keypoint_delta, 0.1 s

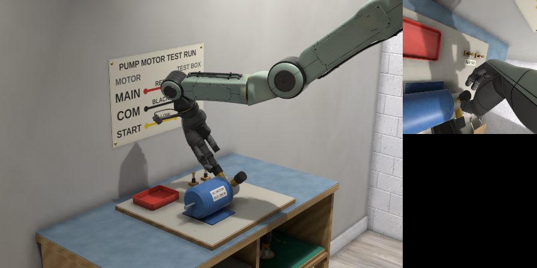R 32 621 1649, 53 71 -47, 1 54 84, 41, tips 20 26 149, 31 86 150, 8 86 150, -13 48 80. Base. Camera 751, 0 30 95, 100 0 0

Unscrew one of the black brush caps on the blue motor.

R506510494502497497502502504t500500500i500500500m500500500r500500499
